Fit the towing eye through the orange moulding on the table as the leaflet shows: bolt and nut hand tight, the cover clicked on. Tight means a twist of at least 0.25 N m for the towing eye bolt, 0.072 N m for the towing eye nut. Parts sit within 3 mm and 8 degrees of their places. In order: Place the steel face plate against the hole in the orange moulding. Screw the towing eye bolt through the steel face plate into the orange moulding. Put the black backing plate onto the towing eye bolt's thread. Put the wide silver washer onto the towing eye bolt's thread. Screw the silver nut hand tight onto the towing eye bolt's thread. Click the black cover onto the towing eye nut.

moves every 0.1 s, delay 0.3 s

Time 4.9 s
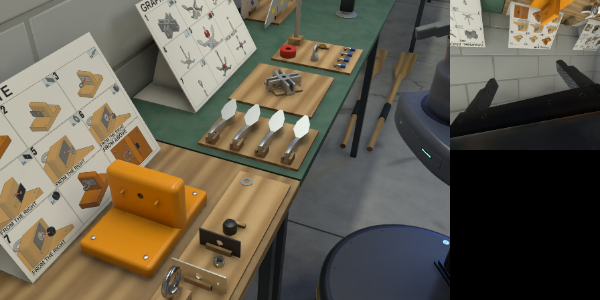C536 R577575448405529505503527404110e627519520

hold
B501502500
B505506500
B509513500
B514519500
B518525500
B522531500
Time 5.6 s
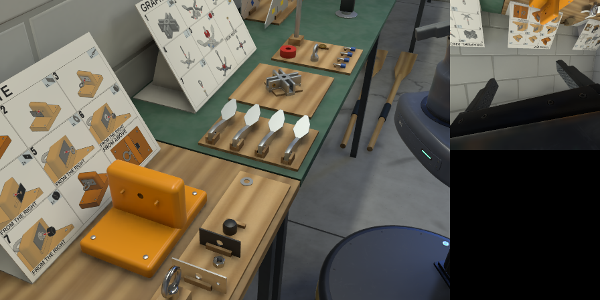C536 R575575446405529505503527404110e625519517

B526537500
B530542500
R499500499 B534546500
B536548500
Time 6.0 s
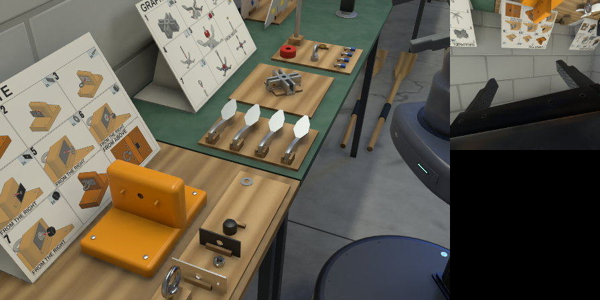C536 R568575431405529505503527404110e618519502

B537551500
B539554500
B540555500
B541556500
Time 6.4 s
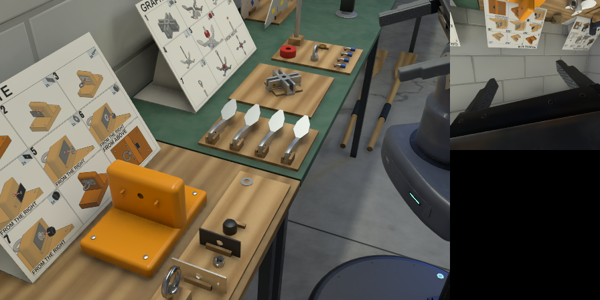C536 R556575407405529505503527404110e606519478

B541557500
B540556500
B540556499
B539553499
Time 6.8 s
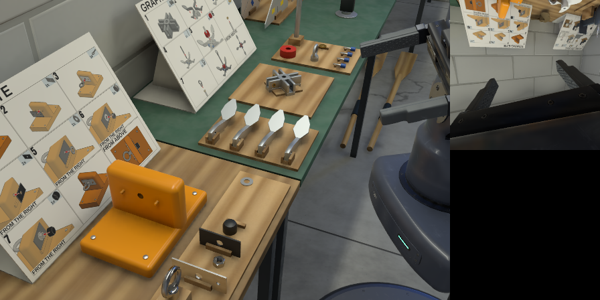C536 R543575379405529505503527404110e593519451

B536550500
B533546500
B531543500
B527538500
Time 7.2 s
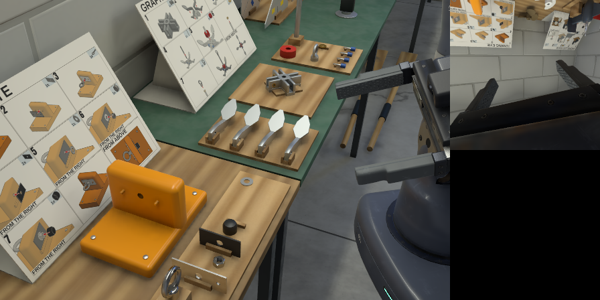C536 R530575353405529506503527404110e581519425

B525534500
B521528500
B516522500
B510515500
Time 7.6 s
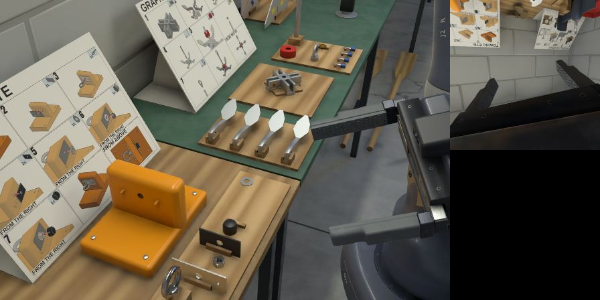C536 R521575334405529506503527404110e571519406

B506509500
hold
hold
hold
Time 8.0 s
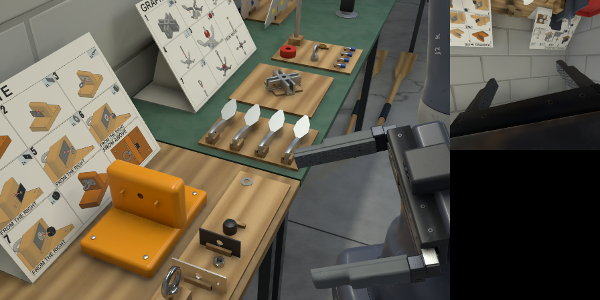C536 R517575326405529506503527404110e568519398

hold
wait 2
R499501501499501500500
R499502501497502499500
R498503502495504498500
